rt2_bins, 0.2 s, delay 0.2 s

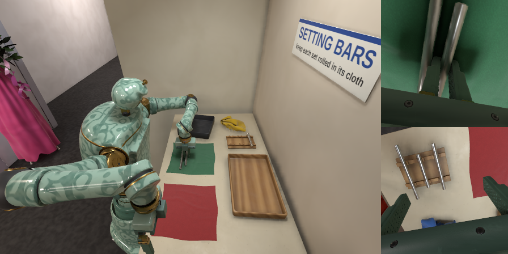R 332 -464 248, 0 0 -100, 0 100 0, 110. L 370 78 13, -1 0 -100, 100 -2 -1, 14. Base. Camera 479 -734 786, -8 82 -57, 100 5 -5

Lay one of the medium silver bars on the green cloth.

0 128 128 128 128 128 128 0 128 128 128 128 128 128 188 128 128 128
